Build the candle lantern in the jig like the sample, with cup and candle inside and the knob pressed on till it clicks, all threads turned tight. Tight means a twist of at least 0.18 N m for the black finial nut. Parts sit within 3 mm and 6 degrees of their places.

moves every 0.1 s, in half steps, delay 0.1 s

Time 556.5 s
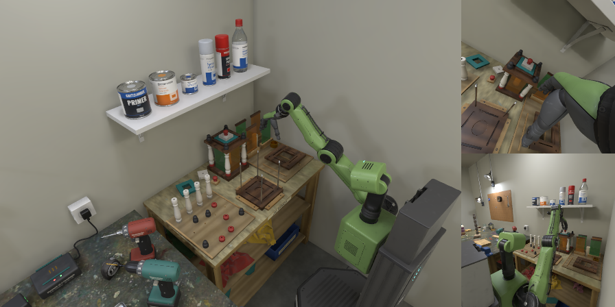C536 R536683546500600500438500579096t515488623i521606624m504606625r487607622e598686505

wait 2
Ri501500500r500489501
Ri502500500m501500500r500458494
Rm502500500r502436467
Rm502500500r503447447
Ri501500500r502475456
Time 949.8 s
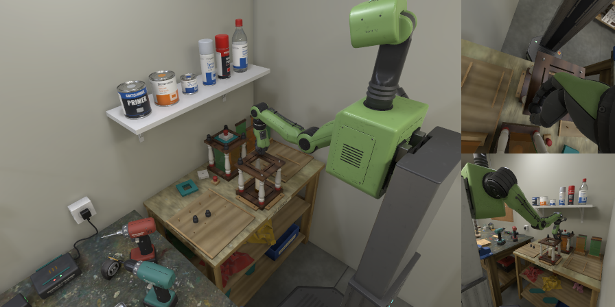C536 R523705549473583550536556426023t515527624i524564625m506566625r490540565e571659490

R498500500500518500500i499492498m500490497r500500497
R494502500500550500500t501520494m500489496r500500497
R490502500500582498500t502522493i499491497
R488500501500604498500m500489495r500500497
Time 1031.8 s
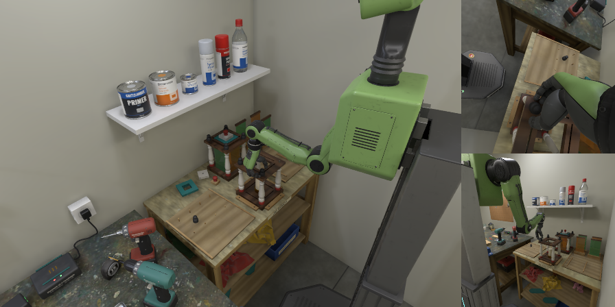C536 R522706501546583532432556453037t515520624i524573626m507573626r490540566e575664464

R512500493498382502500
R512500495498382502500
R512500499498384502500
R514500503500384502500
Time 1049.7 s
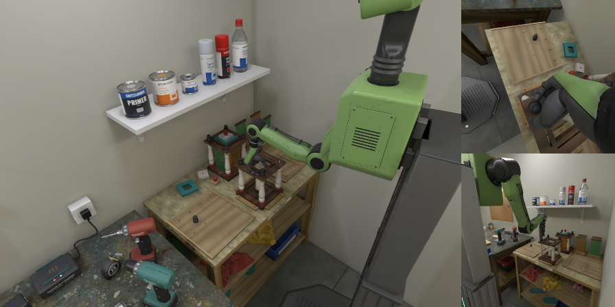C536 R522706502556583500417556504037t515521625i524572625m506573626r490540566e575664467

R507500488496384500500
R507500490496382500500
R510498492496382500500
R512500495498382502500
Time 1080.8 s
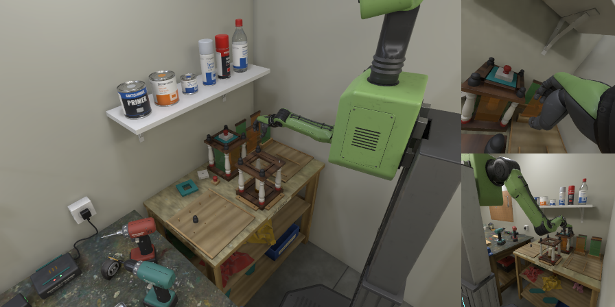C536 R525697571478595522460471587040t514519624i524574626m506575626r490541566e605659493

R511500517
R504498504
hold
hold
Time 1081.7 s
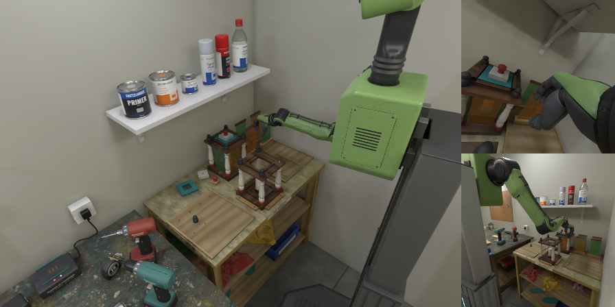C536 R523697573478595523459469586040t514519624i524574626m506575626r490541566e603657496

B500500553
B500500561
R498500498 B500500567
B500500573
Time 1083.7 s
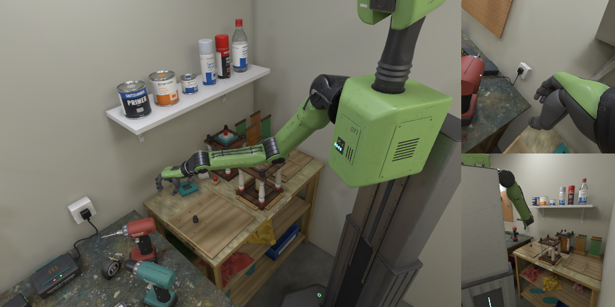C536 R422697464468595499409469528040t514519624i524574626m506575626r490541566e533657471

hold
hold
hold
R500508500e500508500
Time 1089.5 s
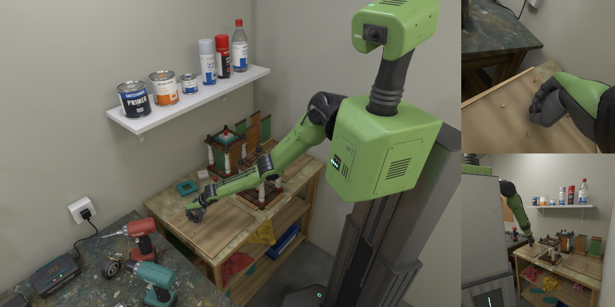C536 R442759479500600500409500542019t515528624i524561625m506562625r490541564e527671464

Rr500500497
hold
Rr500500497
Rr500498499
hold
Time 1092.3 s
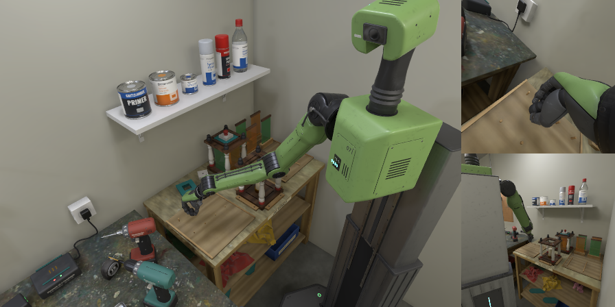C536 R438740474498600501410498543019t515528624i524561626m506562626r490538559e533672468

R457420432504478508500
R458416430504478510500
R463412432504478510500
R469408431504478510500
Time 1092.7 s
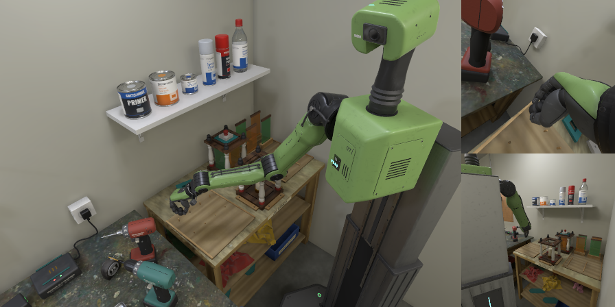C536 R429723460491600504405490528019t515528624i524561626m506562626r490538559e530672464

R473408435507478512500
R479412441507480512500
R486430455504484508500
R492450466502490506500
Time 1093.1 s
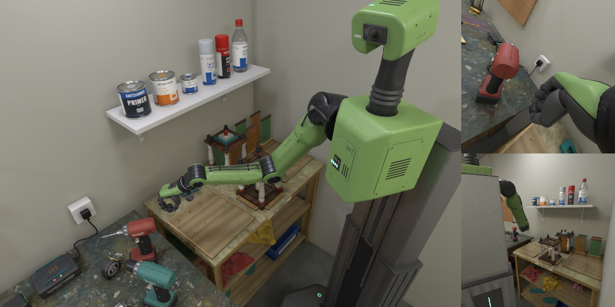C536 R424705448483598506403482514019t515528624i524561626m506562626r490538559e527672460

R497474482502494504500
hold
hold
hold
hold
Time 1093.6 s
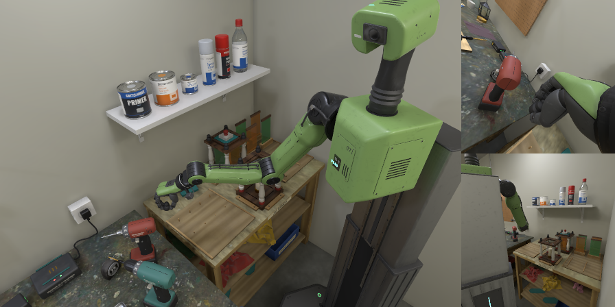C536 R424701446481598506403480511019t515528624i524561626m506562626r490538559e527672459

hold
R500502500
hold
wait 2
R502496498
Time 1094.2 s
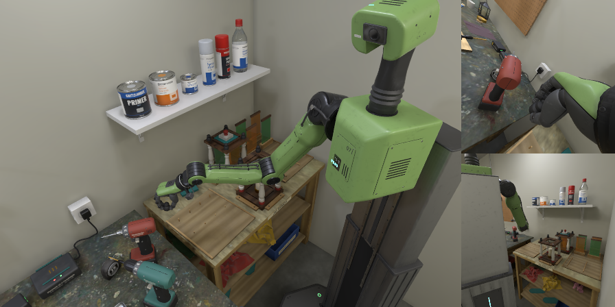C536 R424702446481598506403480511019t515528624i524561626m506562626r490538559e527672459

R502484498e500484500
R500474500e500472500
R500474500500500500500e500472500
hold
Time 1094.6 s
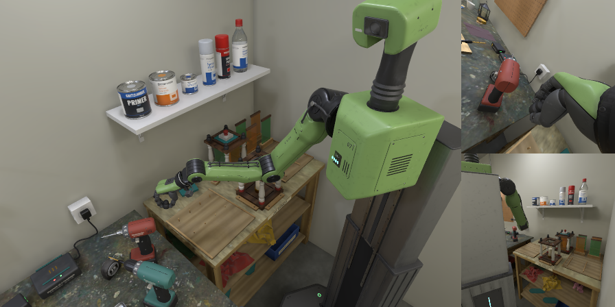C536 R424698446481598506403481511019t515528624i524561626m506562626r490538559e527669459

R500498500
hold
hold
hold
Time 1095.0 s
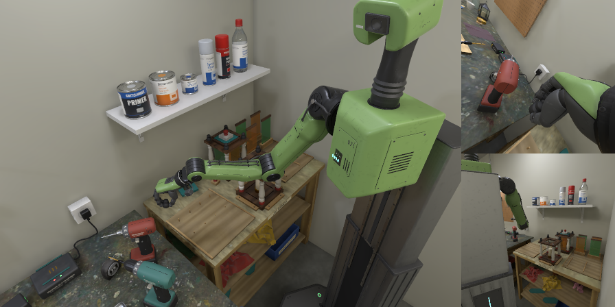C536 R424697446481598506403481511019t515528624i524561626m506562626r490538559e527668459

B500500499
B500500490
B500500472
R500500502 B500500454
R502500504 B500500443
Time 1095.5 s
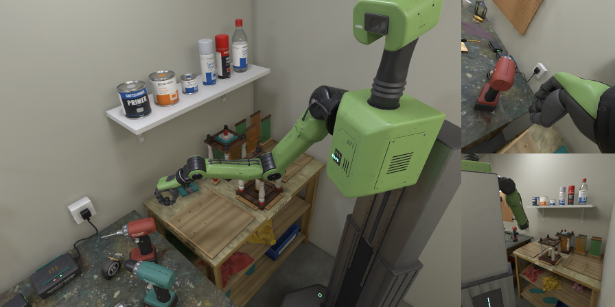C536 R425697451482598507403481514019t515528624i524561626m506562626r490538559e529668462

B500500443
B500500451
B500500467
B499500486
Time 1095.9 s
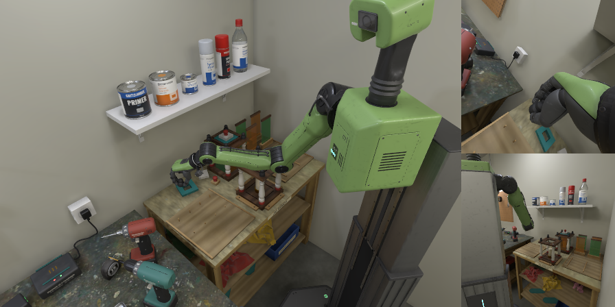C536 R435697478483598510407481530019t515528624i524561626m506562626r490538559e539668472

R498500496 B491500498
B478500502
B464500501
B452500500
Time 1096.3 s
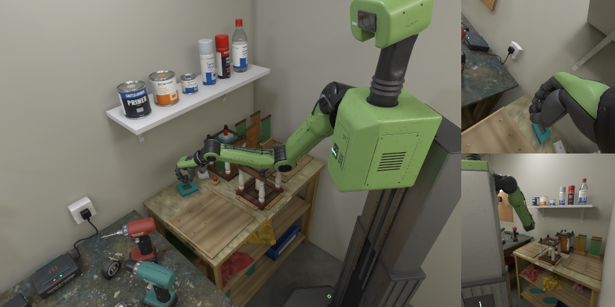C536 R439698482484598510407481532019t515528624i524561626m506562626r490538559e545668473

B443500499
B438500499
B438500499
B442500499
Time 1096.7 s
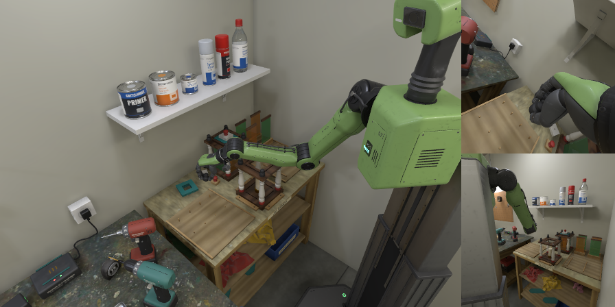C536 R467697484483598510407481532019t515528624i524561626m506562626r490538559e574668475

B449500499
B460500500
B473500500
hold
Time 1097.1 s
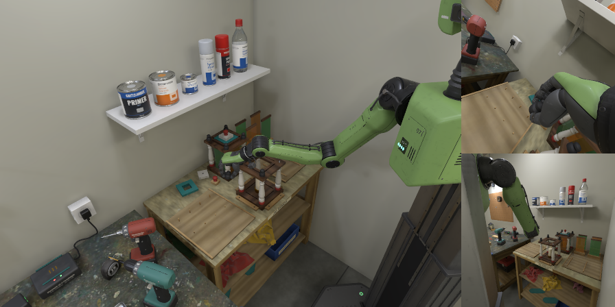C536 R486697485483598510407480532019t515528624i524561626m506562626r490538559e589668476

B498500494
B501500483
B500500469
R506496504 B500500456
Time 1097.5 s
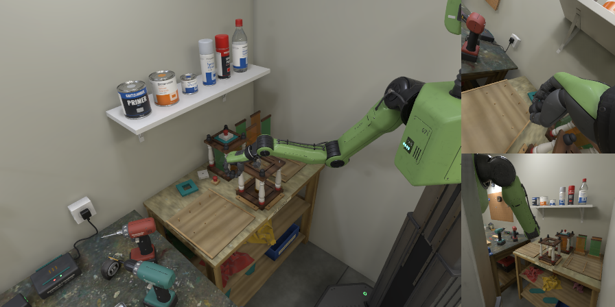C536 R490698490484598511408481535019t515528624i524561626m506562626r490538559e595668478

B500500445
B500500436
R498502500 B500500430
B500500425
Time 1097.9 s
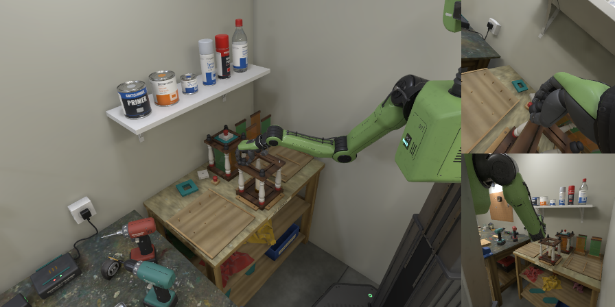C536 R507697515485598514416481550019t515528624i524561626m506562626r490538559e609668487

R502500500 B500500423
B500500422
B500500424
B500500429
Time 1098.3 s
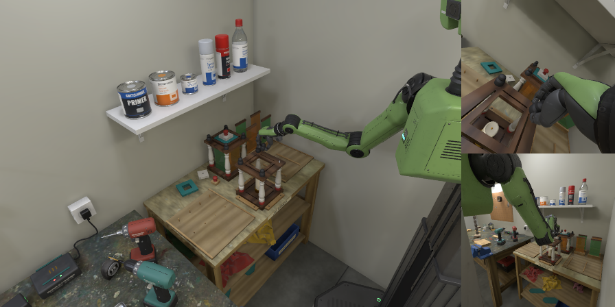C536 R531697541488598516427481566019t515528624i524561626m506562626r490538559e623668492

B500500437
B500500446
B500500456
B500500468
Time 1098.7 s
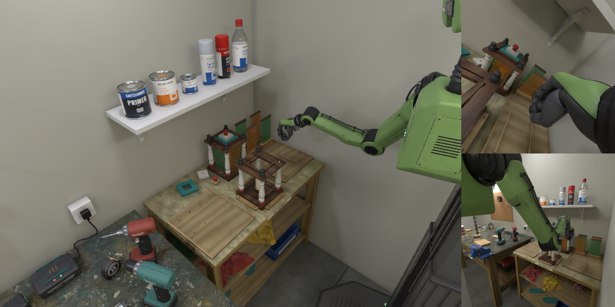C536 R561697561492598518442481579019t515528624i524561626m506562626r490538559e642668495

R498500500 B500500482
hold
R496498498
hold
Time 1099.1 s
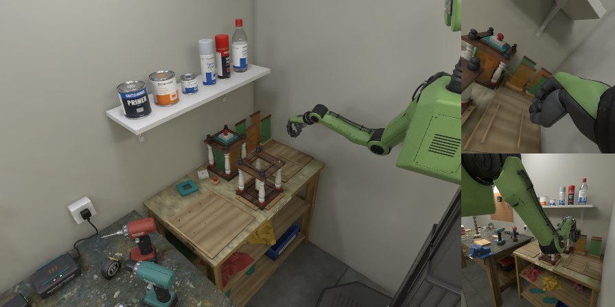C536 R568697565493598518446481582019t515528624i524561626m506562626r490538559e645668495

hold
hold
R491504484498496498500
R476512467494494498500
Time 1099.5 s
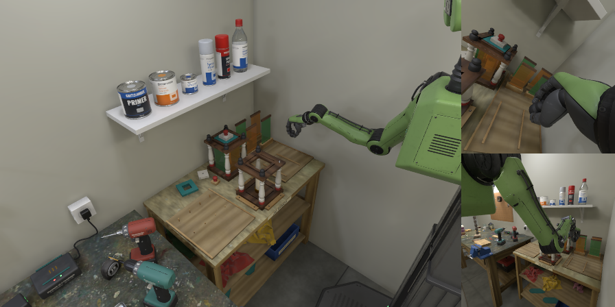C536 R568697565493598518446481582019t515528624i524561626m506562626r490538559e645668495

R461516442490488497500
R450518422488484495500
R445518409488480495500
R443516403488478495500
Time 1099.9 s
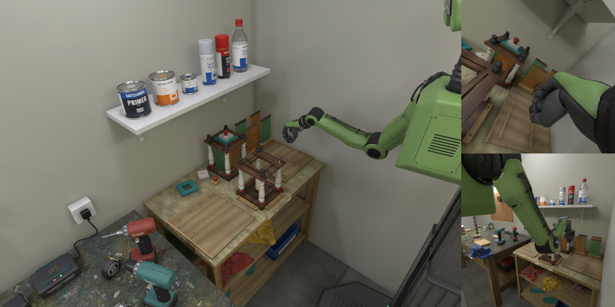C536 R561700554494599512439487578019t515528624i524561626m506562626r490538559e639670489

R445512403488478495500
R449508408488478497500
R462506426490484497500
R475504447492488498500
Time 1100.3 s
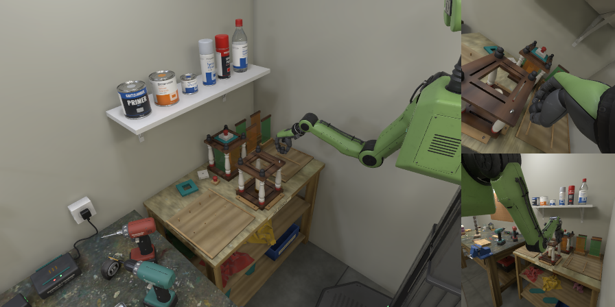C536 R550703534496600502427496568019t515528624i524561626m506562626r490538559e630672479

R487502471
R495502488498498500500
hold
hold
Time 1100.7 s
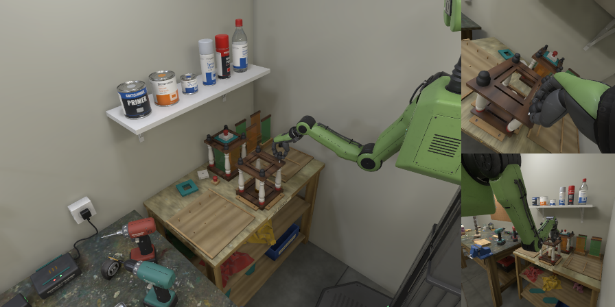C536 R547704527497600498423499564019t515528624i524561626m506562626r490538559e628672475

hold
R500510498498502502500
R500520498496506504500
R502518498
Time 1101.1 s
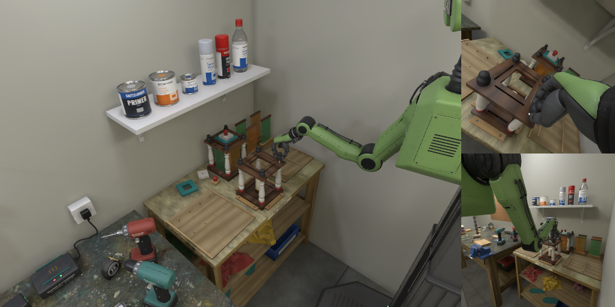C536 R546705526497600498424499565019t515528624i524561626m506562626r490538559e628672475

R500510500
hold
R500506500
R500506500
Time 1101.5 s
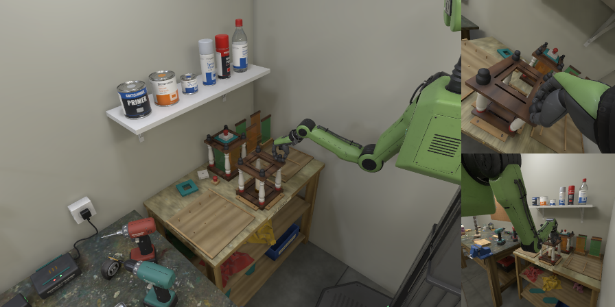C536 R546707526496600497425499566019t515528624i524561626m506562626r490538559e629673474

R500506500
R500508500
R500510500
hold
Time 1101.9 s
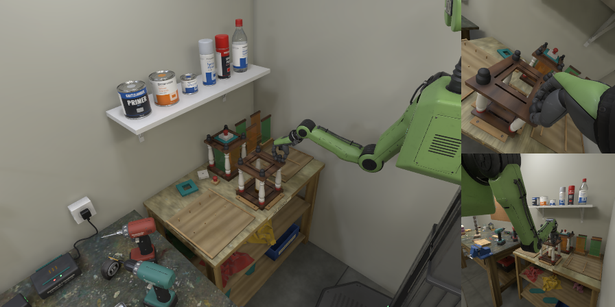C536 R546708526495600497425498566019t516528624i524561626m506562625r490538559e629673474

R502510500
hold
hold
Rt500505499i500498499m500497499
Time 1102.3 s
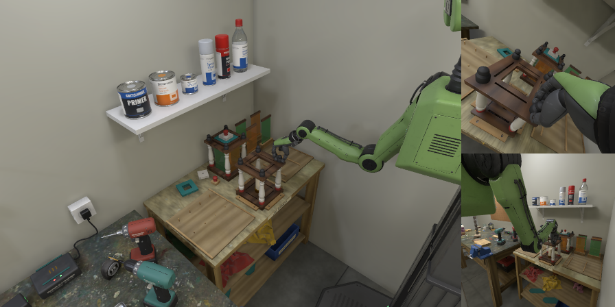C536 R546709526495600497425498566019t515528624i524561625m506562626r490538559e629673474

Rt500499500i500499500m500499500
Rt500498500i500501500m500501500
Rt500497500i500503500m500503500
Rt500496500i500504500m500504500
Rt500493500i500511500m500510499r500501502
Rt500493500i500512500m500510499r500501504
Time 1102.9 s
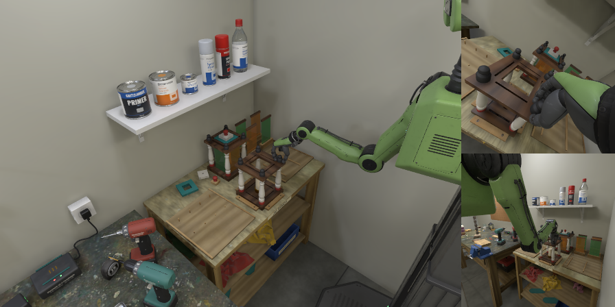C536 R547709526496600497425499566027t515524624i524565626m506566626r490538559e629673474

Rt500496501i499509500r500501505
Rt500498500m500503500r500501504
Rr500501503
R498496500504490494500r500501502
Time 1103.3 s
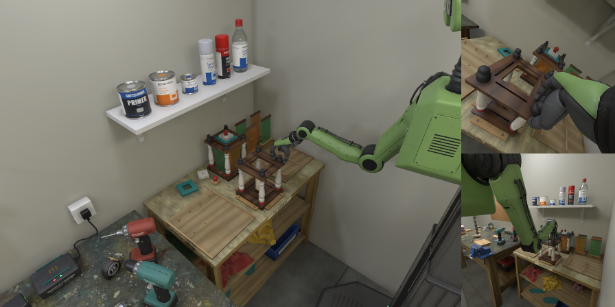C536 R547709526496600497425499566042t515519624i523575626m506575625r490539564e629673474

R494492498509474484500
R492486496517456473500
R492484494520440465500
R492486494520432463500r500500501
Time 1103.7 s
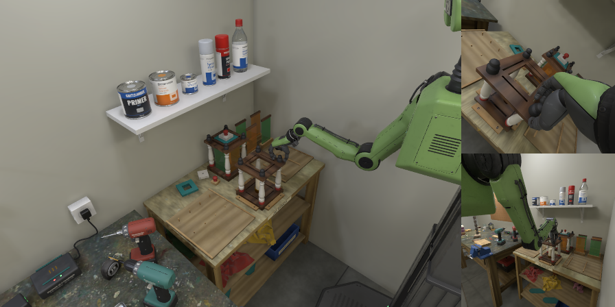C536 R546707526509599506412506547042t515519624i523575626m506575625r490540565e625671475

R492486492518430465500
R496488492518428467500
R498490490516426467500
R500492490514426469500
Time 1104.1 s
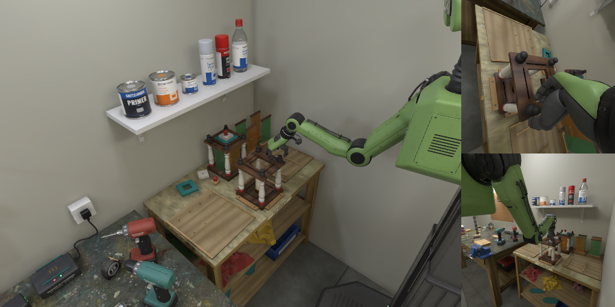C536 R545704526525592529404526500042t515519624i523575626m506575625r490540566e617667477

R500494492515426471500
R502498492513424473500
R504498492511424475500
R508498492509422476500
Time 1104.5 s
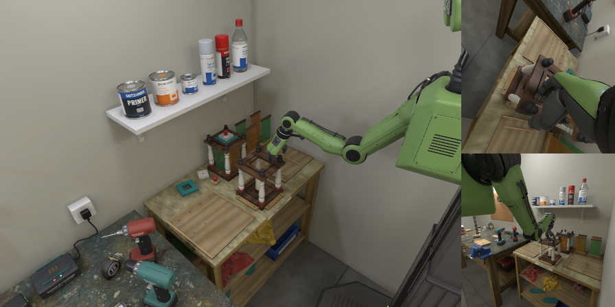C536 R545703525521583551424547455042t515519624i523575626m506575625r490540566e612664477

R510500494509422478500
R508502498507422480500
R508504500505422480500
R508504502505420480500
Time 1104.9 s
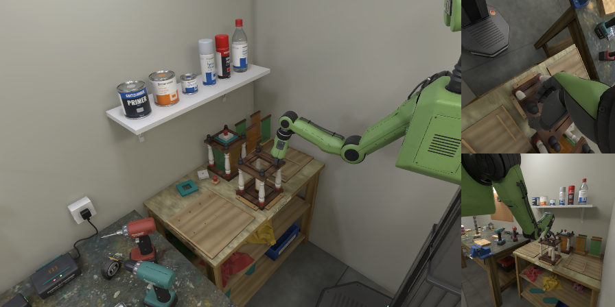C536 R546703524501578563467559427042t515519624i523575626m506575625r490540566e610663476

R510506502503420482500
R510508503501420484500
R508510506499420484500
R506510508497426484500
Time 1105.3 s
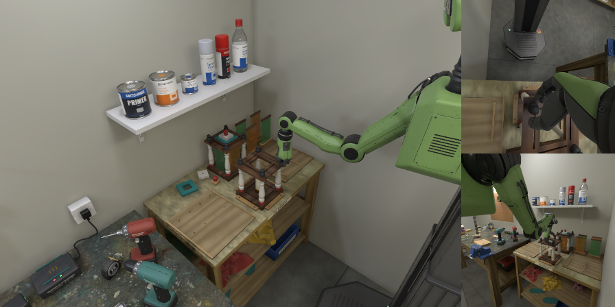C536 R547704524475578557520562424042t515519624i523575626m506575625r490540566e610662477

R504508508495436488500
R502506506498456492500
R500504504498480496500
hold
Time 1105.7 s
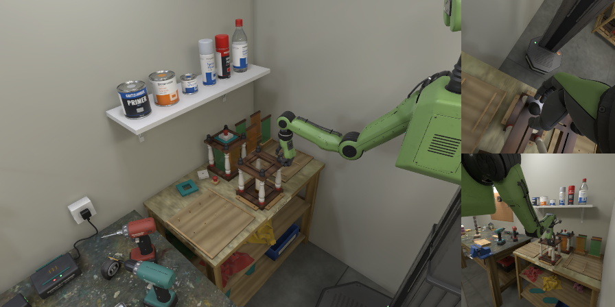C536 R548706525462582542553557437042t515519624i523575626m506575625r490540566e609661480

R500498500500500500500
hold
hold
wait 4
Rt500504500i500495500m500495500
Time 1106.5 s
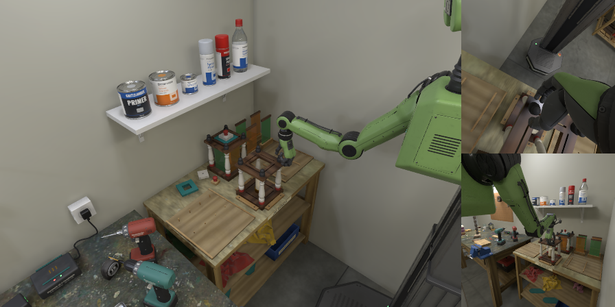C536 R548706525462582542553557437042t515519624i523575626m506575625r490540566e609660480

hold
Rt500504500i500494500m500495500
Rt500504500i500494500m500495500
Ri500494500m500495500
Rt500503500i500494500m500495500
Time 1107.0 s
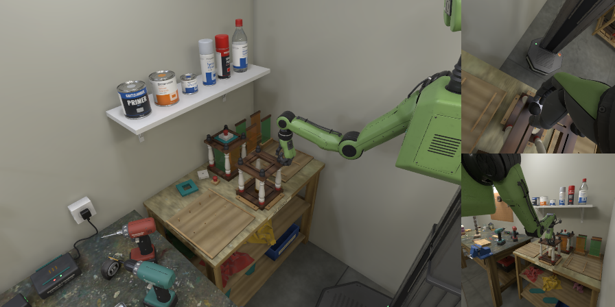C536 R548706525462582542553557437031t515523624i523569626m506570625r490540566e609660480

Rt500504500i500499500m500495500
Rt499500500i500498499m500499500
Rt500508498i500495498m500497498r500500499
R500500502t501514496i499491497m500494497r500500497
R498500500500518500500t501515496i499492498
